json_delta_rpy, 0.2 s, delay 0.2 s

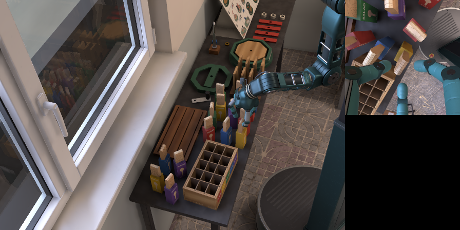R 233 274 181, 9 4 -100, -91 -40 -10, 44, tips 0 -30 152, 26 15 152, -26 15 153. Base. Camera -586 1179 1527, 56 -39 -73, -64 -76 -9

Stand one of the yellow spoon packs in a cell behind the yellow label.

{"arm": {"position": {"x": -0.2, "y": -0.1, "z": -10.1}, "rotation": {"roll": 0.2, "pitch": 0.4, "yaw": 0.0}, "grip": 0.18, "thumb": {"thumb_x": 0.0, "thumb_y": 4.5, "thumb_z": 0.0}, "index": {"index_x": -2.9, "index_y": -1.7, "index_z": 0.0}, "middle": {"middle_x": 3.9, "middle_y": -2.3, "middle_z": 0.0}}}
